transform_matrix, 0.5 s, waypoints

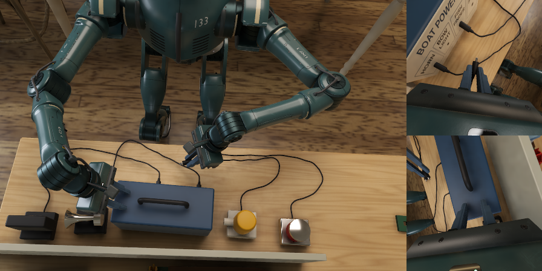R 601 -99 155, 4 47 -88, 100 -8 0, 29. L 461 64 90, 14 -44 -89, -95 -32 0, 12. Base. Camera 767 66 959, -41 3 -91, -6 100 6
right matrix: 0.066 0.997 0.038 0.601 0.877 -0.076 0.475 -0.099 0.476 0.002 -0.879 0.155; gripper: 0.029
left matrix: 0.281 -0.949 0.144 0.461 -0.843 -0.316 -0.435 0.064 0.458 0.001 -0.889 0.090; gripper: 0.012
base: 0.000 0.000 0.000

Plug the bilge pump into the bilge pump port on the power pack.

right matrix: 0.071 0.997 0.027 0.601 0.881 -0.075 0.468 -0.095 0.468 -0.010 -0.884 0.140; gripper: 0.030
left matrix: 0.565 -0.775 0.284 0.467 -0.688 -0.632 -0.357 -0.018 0.457 0.006 -0.890 0.086; gripper: 0.000
